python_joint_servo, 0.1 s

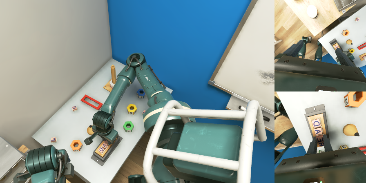R joints 59 77 -76 137 -106 83 9, 290 -276 75, -1 1 -100, 78 -63 -1, 21. L joints 112 3 -89 81 -69 95 -101, 411 -66 304, 0 0 -100, 0 -100 0, 110. Torso joints 367. Base. Camera 221 101 1018, -9 -56 -82, -99 11 4
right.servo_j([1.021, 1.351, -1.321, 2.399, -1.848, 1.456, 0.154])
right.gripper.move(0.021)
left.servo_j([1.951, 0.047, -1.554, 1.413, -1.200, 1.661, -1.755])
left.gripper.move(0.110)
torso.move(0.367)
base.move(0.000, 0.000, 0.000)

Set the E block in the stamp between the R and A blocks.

right.servo_j([1.001, 1.345, -1.334, 2.388, -1.877, 1.436, 0.153])
right.gripper.move(0.016)
left.servo_j([1.950, 0.046, -1.555, 1.411, -1.200, 1.661, -1.756])
